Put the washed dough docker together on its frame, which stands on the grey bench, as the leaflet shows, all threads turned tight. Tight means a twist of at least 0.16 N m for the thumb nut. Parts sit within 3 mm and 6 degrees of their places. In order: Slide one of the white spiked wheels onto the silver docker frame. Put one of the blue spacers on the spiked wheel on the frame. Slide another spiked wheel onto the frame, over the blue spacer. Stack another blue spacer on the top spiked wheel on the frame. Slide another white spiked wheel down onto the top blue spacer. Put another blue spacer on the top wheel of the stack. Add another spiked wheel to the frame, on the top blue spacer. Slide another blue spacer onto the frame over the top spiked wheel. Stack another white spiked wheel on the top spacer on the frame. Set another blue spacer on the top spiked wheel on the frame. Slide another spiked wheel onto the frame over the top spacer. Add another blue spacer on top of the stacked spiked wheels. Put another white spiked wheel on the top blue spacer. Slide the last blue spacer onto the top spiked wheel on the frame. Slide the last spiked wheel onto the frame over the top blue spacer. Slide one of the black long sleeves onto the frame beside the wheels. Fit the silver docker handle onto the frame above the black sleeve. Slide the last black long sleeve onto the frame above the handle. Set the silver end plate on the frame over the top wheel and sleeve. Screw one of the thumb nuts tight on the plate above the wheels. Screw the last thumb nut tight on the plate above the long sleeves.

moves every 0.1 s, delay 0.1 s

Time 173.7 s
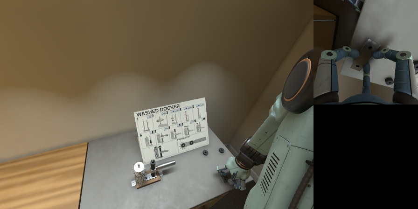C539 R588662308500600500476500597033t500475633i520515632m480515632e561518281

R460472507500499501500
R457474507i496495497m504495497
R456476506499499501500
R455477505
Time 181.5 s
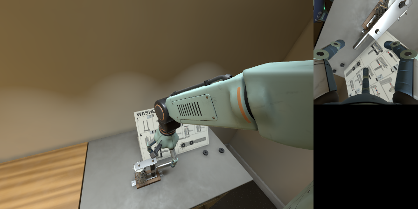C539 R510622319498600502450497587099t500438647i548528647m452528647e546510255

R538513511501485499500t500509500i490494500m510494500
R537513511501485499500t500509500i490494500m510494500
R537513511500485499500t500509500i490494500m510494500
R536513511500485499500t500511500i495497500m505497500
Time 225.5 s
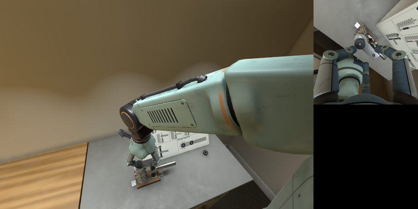C539 R493617308500600499578501562050t500467646i529516647m471517647e546510255

R548514515500473500500
R547518516500473500500
R547520518501474499500
R546521518501475499500
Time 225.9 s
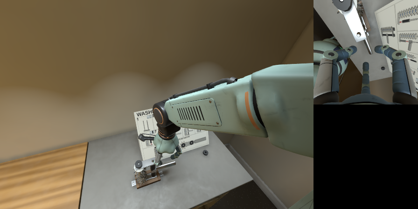C539 R513623315499600500548501588050t500467646i529516647m471517647e547510253

R546523519500475499500
R545523520500475500500
R545523520501476500500
R545524520501476499500
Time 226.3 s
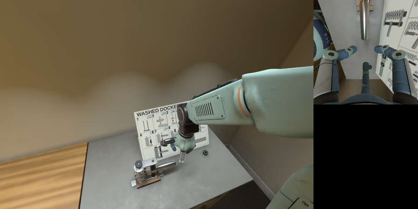C539 R530632322499600499518501598050t500467646i529516647m471517647e545511258

R545524520501475499500
R544524520501475499500
R545524521501476499500
R544524521501476499500
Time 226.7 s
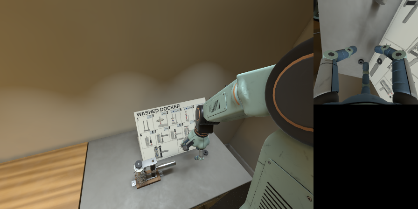C539 R549642330499600499481500598050t500467646i529516647m471517647e546514271

R541525519500477499500
R537525518500479499500
R531524515501483500500
R524523512501487500500
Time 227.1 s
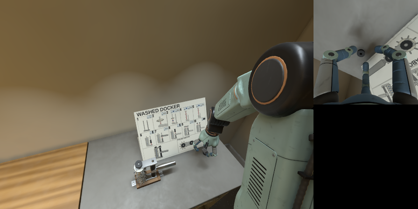C539 R566652338499600499451500587050t500467646i529516647m471517647e551520286

R514520507501492499500
R506516504501496499500
R502510501
hold
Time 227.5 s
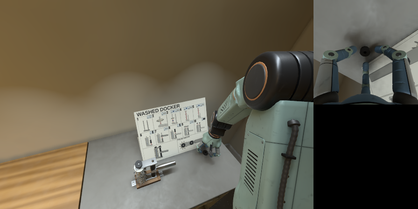C539 R572660341500600500442500581050t500467646i529516647m471517647e556525294

hold
hold
hold
R500506500500490500500t500512500i490494500m510494500
R500512499500482500500
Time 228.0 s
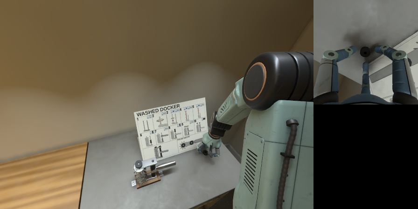C539 R572660341500600500442500581050t500467646i529516647m471517647e556525295

R500510499500487500500t500512500i489494500m510494500
R500504500500495500500t500511500i489494500m511493500
R500501500t500503499i496498498m504497498
Rt500507497i491495495m510494495
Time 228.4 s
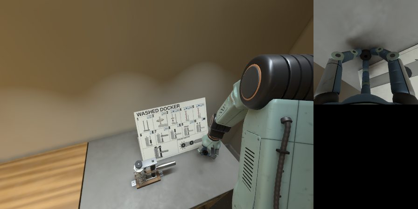C539 R572664340500600500429500570025t500480647i518510647m481511647e556527297

Rt500512493i485491490m516490489
R500500500t500515492i482490489m520489488
R500493500t500515492
R497484499500497500500m519489489
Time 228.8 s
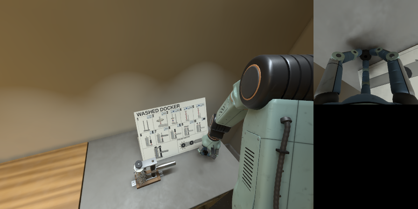C539 R572664340500600500428500570022t500481646i517509645m483510646e556527297

R488476495500487500500m519488489
R478471491500476500500
R470470487500468500500
R465473486499463500500
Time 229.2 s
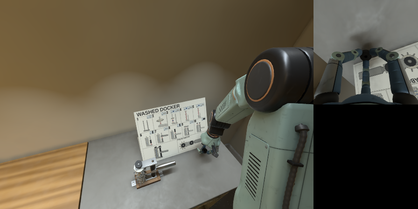C539 R567654338500600500417500555022t500482646i517509645m483511646e552521289

R463476485499461500500
R464477485500461501500
R464478485500461501500
R464479486500461501500i482492490
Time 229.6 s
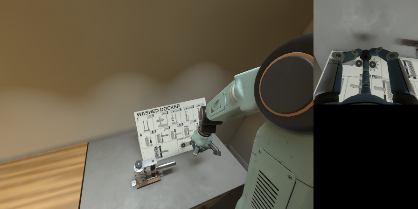C539 R551643332501600500400501502022t500482646i517509645m483511646e546515275

R464479486499461501500
R464479486499461500500
R464479486500461500500
R463479485500461501500
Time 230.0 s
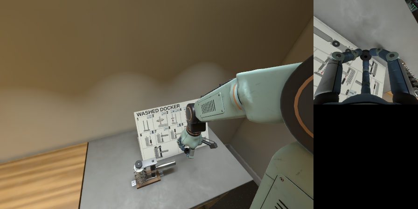C539 R534633325501600500420501440022t500482646i516509645m483511646e544511260

R464479485499461501500
R464479486499461501500i482492491m518487489
R464479486499462501500
R464479486499462501500
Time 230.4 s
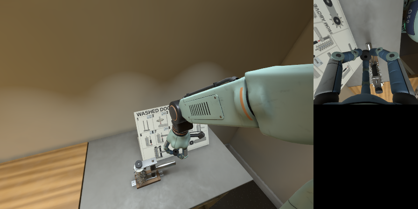C539 R520625319501600501461501408022t500482646i516509645m482510646e546510255

R465480487499463501500
R467481487499465501500
R471484489499469501500
R476486491500475501500
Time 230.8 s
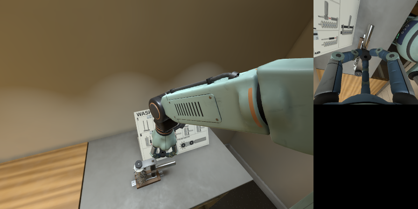C539 R503615313501600500522500402022t500482646i516510645m482510646e548510252

R483490493500481501500
R487493495499486501500i484491491m520489488
R493496497499493500500
R498499500500498500500
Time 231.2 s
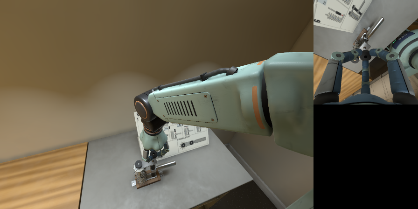C539 R496611310500600500545500411022t500482646i516510645m482510646e548510252

hold
R500500500
hold
hold
hold
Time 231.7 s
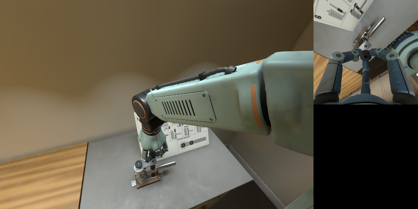C539 R496611310500600500547500412022t500482646i516509645m482510646e548510252

R500509500
R499517500
R499519500
R500516500
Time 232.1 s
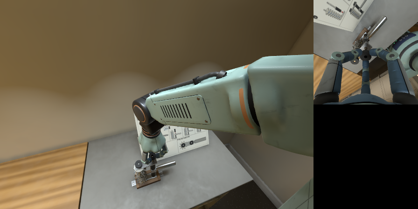C539 R496616310500600500547500412022t500482646i516509645m482510646e546510255

R500512500
R500509500
R500505500
hold
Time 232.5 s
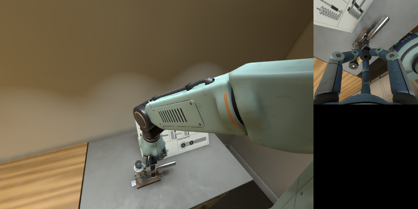C539 R496620310500600500547500412022t500482646i516509645m482510646e545511256

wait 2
R500502500
R500503500
R500503500
R500502500500504500500
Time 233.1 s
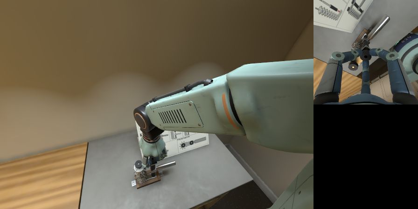C539 R496621310500600500547500412022t500482645i516509646m482510646e545511257

R500502500500523500500
R500502500500543500500
R501502499500553500500
R501502499500555500500
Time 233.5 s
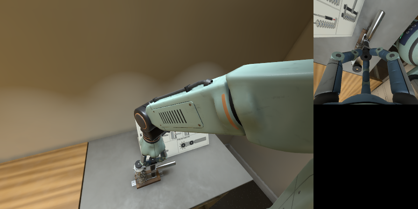C539 R496621310500600500506500400022t500482645i517509646m483511646e545511257

R501501499500556499500
R501501499499556499500
R501502499500555500500t499513494i482493491m518486489
R501502499500555500500
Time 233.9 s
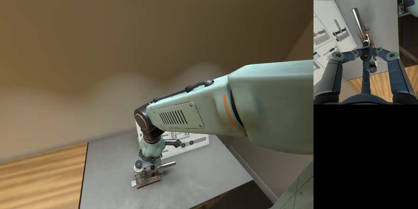C539 R496621310500600500438500421022t500482645i517509646m483511646e545511256

R500501498500556500500
R500502499500555499500
R500502499499556499500
R500501498499555500500
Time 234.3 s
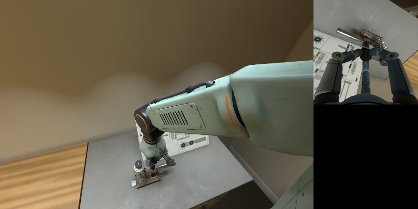C539 R496622309500600501400500501022t500482645i516510645m482511646e545511256

R500502499500556500500
R500502499500556500500
R500502499500556500500
R499502499500555499500
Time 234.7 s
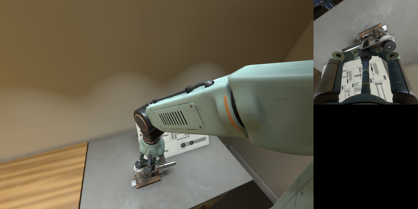C539 R496622309500600500426500567022t500482645i516510646m482511646e545511256

R499501499499556499500
R499502500500555500500
R499502500500555500500
R500501500500555500500
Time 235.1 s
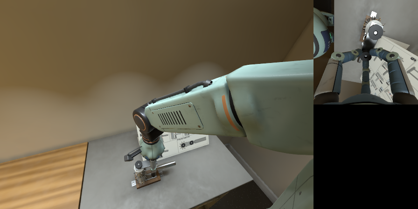C539 R495622309500600500499500600022t500482645i516510645m482510646e545511256

R500502501500556500500
R499502501500555500500
R499502500500556500500
R500502500500556500500
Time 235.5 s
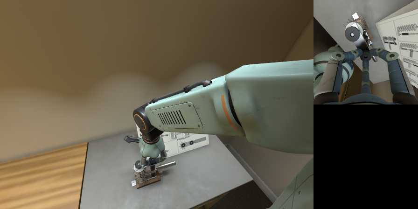C539 R495622309500600500572500569022t500482645i516510645m482511646e544511257

R500502500500556499500
R500502500500556499500
R500501500500555500500
R500501500500552500500
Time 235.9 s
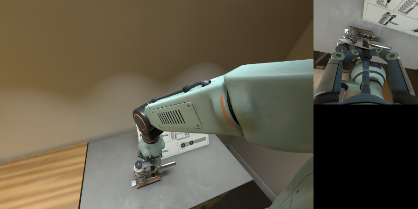C539 R495622310500600500600500494022t500482645i516510645m482511646e544511257

R500502500500533500500
Rt499513493m520487488
hold
hold
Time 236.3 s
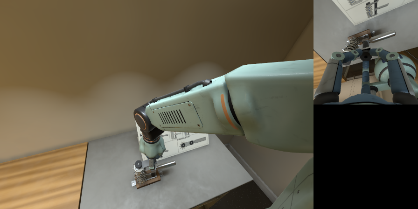C539 R495622310500600500585500447022t500482645i516510645m482511646e544511257

Rt499507497i491496496m510493495
Rt500500501i499500500m500499500
Rt500498500i502501500m498501500
Rt500496500i503502500m497502500
Rt500493500i505503500m495503500
Rt500492500i506504500m494503500
Rt500495501i505502501m497501501
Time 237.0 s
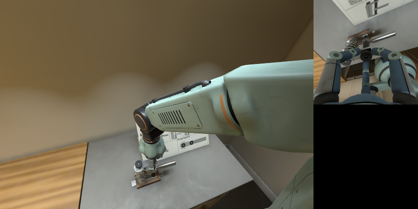C539 R495622310500600500585500447035t500475646i522513646m477514646e544511257

hold
R500500500500488500500t500499501i501500501
R500500500500466500500
R500499500500451500500
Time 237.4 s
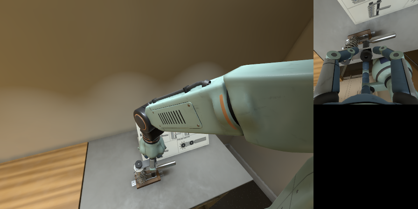C539 R495622310500600500595500468040t500472647i525514647m476514647e544511257

R500499500500446500500
R500500500499445500500
R500500500499445500500
R500500500500446501500
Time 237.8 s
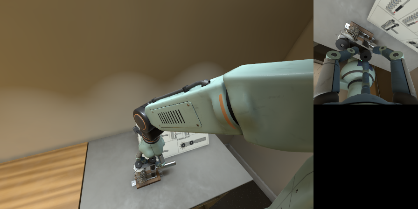C539 R495622310500600500592500538040t500472647i524514647m476514647e544511257

R500500500500446501500
R501500499500444500500
R500500500500445500500
R500499500500445500500
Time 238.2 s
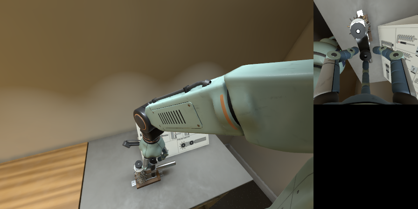C539 R495622310500600500526500597040t500472647i524514647m476514647e544511257

R500500500500445500500
R500500500499445500500
R500500500499445500500
R500500500500445501500
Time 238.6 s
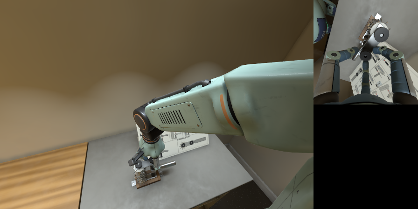C539 R495622310500600500456500590040t500472647i524514647m476514647e544511257

R500500500500445501500
R500499499500445500500
R500499499500445500500
R500500500500444500500
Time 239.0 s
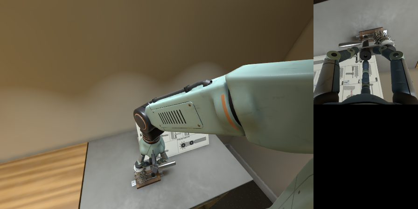C539 R495622310500600500404500528040t500472647i524514647m476514647e545511257

R501500500500445500500
R500500500500446500500
R500500500500445500500
R500500500500445500500
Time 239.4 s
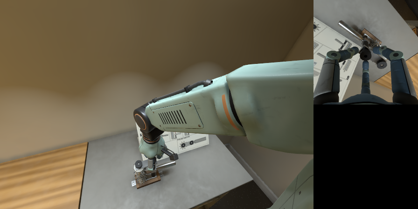C539 R495622310500600500414500449040t500472647i524514647m476514647e545511257

R500499500500445500500
R500499500500445500500
R500500500500445501500
R500500500500445501500
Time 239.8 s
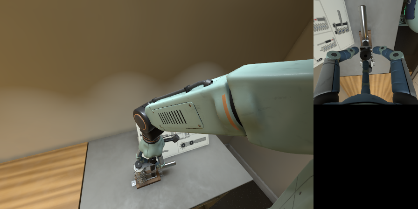C539 R495621310500600500479500402040t500472647i524514647m476514647e545511257

R500500499500445500500
R500500499500457500500
R500500500500479500500
hold
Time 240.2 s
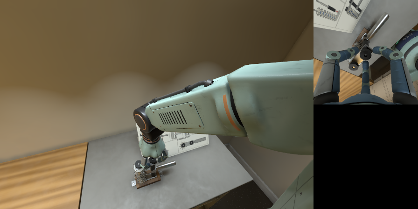C539 R495621309500600500545500411040t500472647i524514647m476514647e545511256

hold
Rt500506500i494497500m506497500
Rt500512500i489494500m511494500
Rt500513500i489494500m511494500
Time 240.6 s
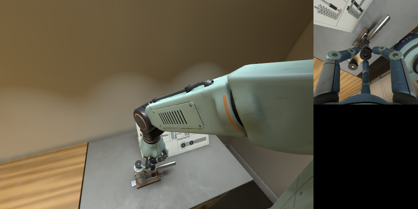C539 R495621309500600500547500412034t500475647i522513647m478513647e545511256

Rt500502499i497498499m503498499
Rt500506496i491495494m508495494
Rt500512492i483490489m516490489
R501500500500503500500t500517491i479488487m520489487
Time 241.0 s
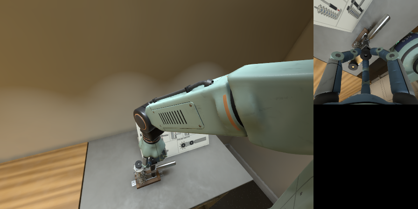C539 R495621309500600500547500411024t500479647i518510647m483510646e545511256

R501500500500523500500t500516492i480489488
R501500500500544500500m519490489
R501500500500553500500t500515493
R501500500500554500500i481488488
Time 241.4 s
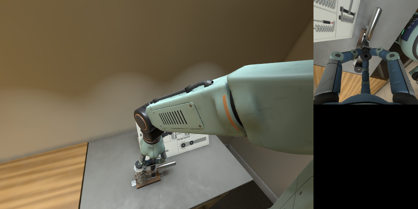C539 R496622309500600500496500400022t500481646i517510646m483509646e545511256

R501500500500556500500
R500500500500555499500
R500500500500555499500
R500500500500555500500
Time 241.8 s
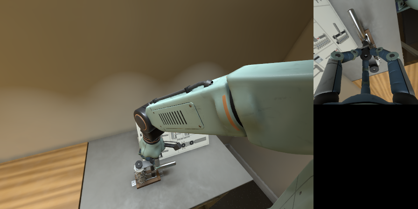C539 R496622309500600500431501428022t500481646i517510646m484509645e545511257

R501500500500555500500
R501500500500555500500
R500500500500556500500
R500500500500556500500
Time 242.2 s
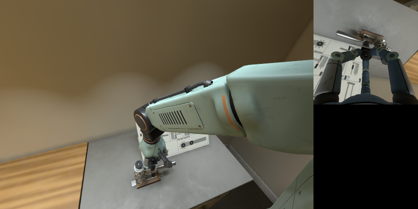C539 R496622310500600500400500502022t500481646i517510646m484509645e545511257

R500500500500555500500
R500500499500554500500
R500500499500556500500
R500500500500555500500
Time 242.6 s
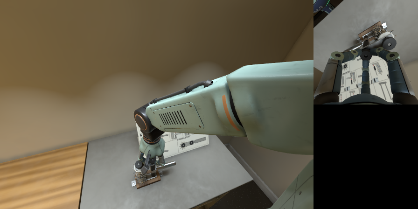C539 R496622309500600500433500575022t500481646i517510646m484509645e545511256

R500500500500555500500
R500500500500555500500
R500500500500556500500
R500500500500555500500
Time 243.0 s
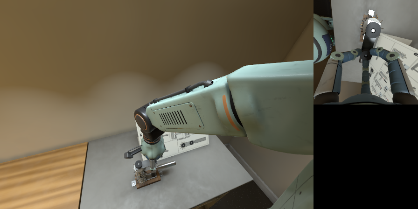C539 R496622309500600500510500600022t500481646i517510646m484509645e545511256

R500500500500555499500
R500500500500555499500
R500500500500555500500m518491490
R500500500500555500500
